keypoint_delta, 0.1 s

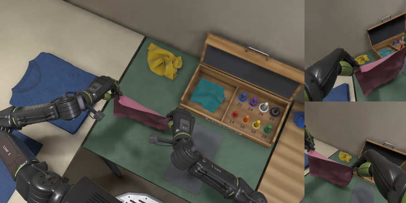R 7 1253 403, -33 88 35, 35 -23 91, 0, tips 12 47 123, 21 50 126, 4 52 126, -13 47 122, -27 49 109. L -177 1255 497, 40 91 11, -42 29 -86, 0, tips 12 -42 125, 22 -49 125, 3 -51 126, -13 -47 122, -28 -49 109. Base. Camera 2371, -4 94 35, 100 4 0

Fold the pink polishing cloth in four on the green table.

R500500500499501496502499504t507533482i497477488m501488494r500501500l500501500 Lt508463479i497522489m502511494r500500500l500499500
